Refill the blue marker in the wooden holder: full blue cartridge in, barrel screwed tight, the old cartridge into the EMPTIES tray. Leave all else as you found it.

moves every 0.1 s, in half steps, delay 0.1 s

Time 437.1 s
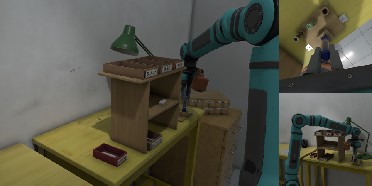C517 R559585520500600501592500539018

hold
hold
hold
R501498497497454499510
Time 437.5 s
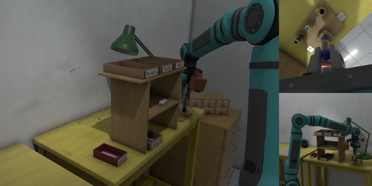C517 R559585520500600501593500535018

R501498497497406499508
R501498497497368499500
R499498498500354500500
R499498498500350500500
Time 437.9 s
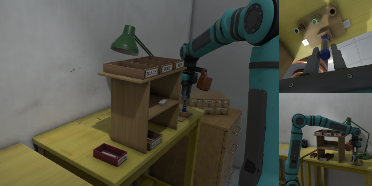C517 R559585519500600500558500581026

R499498498500350500500
R499496498500348500500
R500498500501348502500
R500498500501348502500
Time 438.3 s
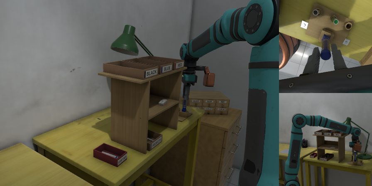C517 R559585519500600499479501598026

R500498500501350502500
R499498498503350501500
R499496498503350501500
R499496498503348501500
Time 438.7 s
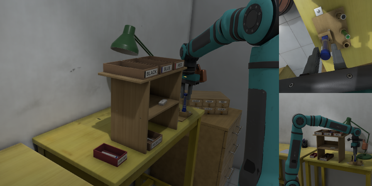C517 R559585520500600499413500550026

R499496498502348499500
R499498498500348500500
R499498498500348500500
R500498500501350502500
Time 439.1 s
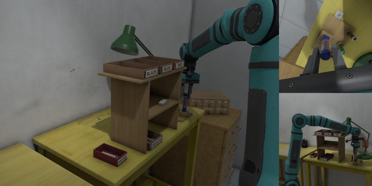C517 R559585520500600500405500468026

R500498500501350502500
R502498499501350502500
R501498497501348502500
R499498498500348500500
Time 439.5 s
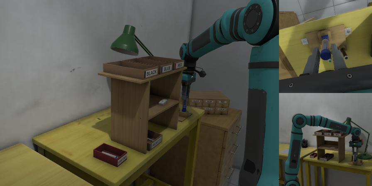C517 R559585520500600500450500413026

R499498498500356500500
R499498498500396500500
R500498500500440500500
hold
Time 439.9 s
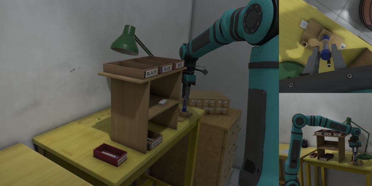C517 R558585520500600500522500403026

hold
hold
hold
hold
R501496497500546500487
